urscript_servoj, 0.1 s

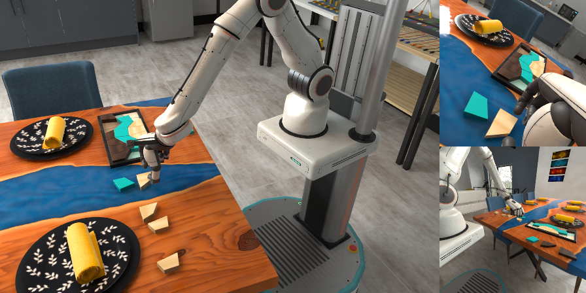R joints 0 30 112 -70 59 125, 597 -145 41, 14 -3 -99, -13 -99 1, 27, tips 24 32 155, 24 101 157, 9 62 105, -14 58 93, -31 55 84. Torso joints 504. Base. Camera 897 762 798, -44 -69 -57, -84 54 0
servoj([0.0044, 0.5302, 1.9502, -1.2181, 1.0219, 2.1840])
rq_move(204)
set_thumb([0.024, 0.032, 0.155])
set_index([0.024, 0.101, 0.157])
set_middle([0.009, 0.062, 0.105])
set_ring([-0.014, 0.058, 0.093])
set_little([-0.031, 0.055, 0.084])
set_torso([0.504])
set_base([0.000, 0.000, 0.0000])

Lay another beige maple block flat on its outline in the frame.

servoj([-0.1067, 0.5540, 1.9152, -1.1908, 1.0595, 2.2333])
rq_move(203)
set_thumb([0.023, 0.033, 0.155])
set_middle([0.009, 0.062, 0.106])
set_little([-0.030, 0.055, 0.084])
set_base([0.000, 0.000, 0.0001])
